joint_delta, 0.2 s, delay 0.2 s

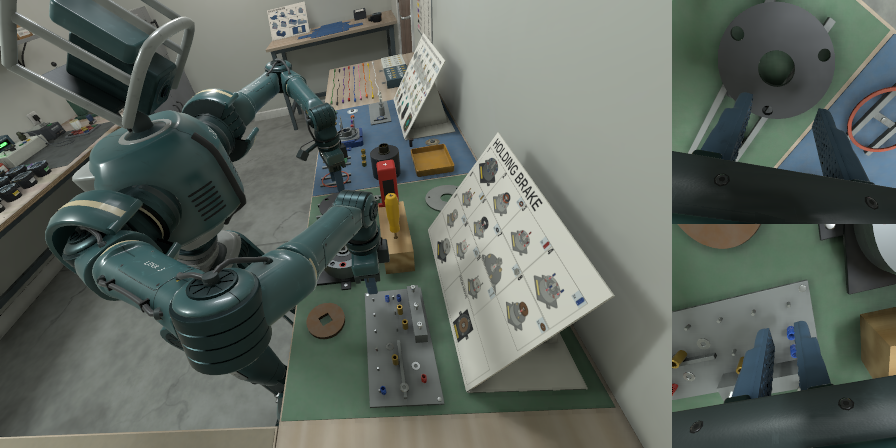R joints 98 29 -110 105 -87 72 -112, 424 -90 78, 1 1 -100, -12 99 1, 19. L joints 101 80 -113 138 -97 81 -95, 296 290 88, 0 0 -100, -44 90 0, 53. Torso joints 417. Base. Camera 526 -527 637, -24 73 -64, 97 14 -20

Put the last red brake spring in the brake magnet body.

R500601480430511499327500 L497499498499496497501500 T502
